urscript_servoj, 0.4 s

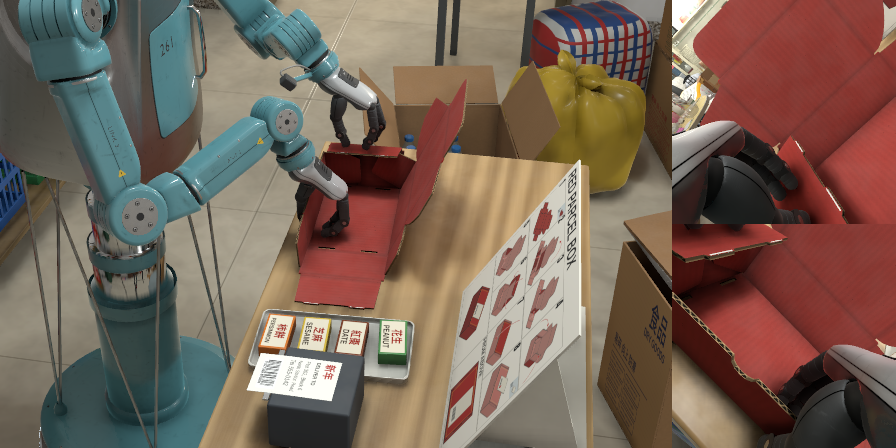R joints 19 13 -45 111 3 -92 41, 384 -61 20, -22 -1 -98, 97 10 -22, 22, tips 15 28 125, 21 66 124, 4 65 124. L joints 31 24 -53 124 2 -97 59, 424 101 101, 3 0 -100, -100 -4 -3, 21, tips 15 -29 125, 21 -65 125, 4 -64 125. Torso joints 328. Base. Camera 711 -1530 1020, -16 82 -55, 98 19 0
servoj([0.3367, 0.2188, -0.7773, 1.9359, 0.0564, -1.6043, 0.7182]) # right
rq_move(196) # right
set_thumb([0.015, 0.028, 0.125]) # right
set_index([0.021, 0.066, 0.124]) # right
set_middle([0.004, 0.065, 0.124]) # right
servoj([0.5403, 0.4262, -0.9172, 2.1580, 0.0401, -1.6982, 1.0218]) # left
rq_move(199) # left
set_thumb([0.015, -0.029, 0.125]) # left
set_index([0.021, -0.065, 0.125]) # left
set_middle([0.004, -0.064, 0.125]) # left
set_torso([0.328])
set_base([0.000, 0.000, 0.0000])

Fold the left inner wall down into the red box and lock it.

servoj([0.3372, 0.2146, -0.7797, 1.9083, 0.0648, -1.6053, 0.7141]) # right
rq_move(193) # right
set_thumb([0.015, 0.029, 0.125]) # right
set_index([0.021, 0.069, 0.125]) # right
set_middle([0.004, 0.066, 0.125]) # right
servoj([0.5158, 0.4281, -0.9269, 2.0983, 0.0286, -1.6320, 1.0278]) # left
set_middle([0.004, -0.065, 0.125]) # left
set_torso([0.327])
set_base([0.000, 0.000, 0.0001])
